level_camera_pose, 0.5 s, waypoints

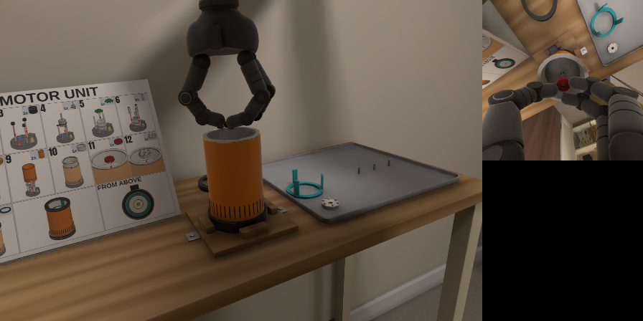R -27 115 519, 1 100 0, 99 -1 -16, 10, tips 0 -19 159, 15 19 160, -15 8 159. Base. Camera 307, -2 32 95, 100 7 0
R493529380501600500599499484010t500500500i500500500m500500500 B500500500

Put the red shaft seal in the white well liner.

R493532380501600500599499484006t500502499i500496498
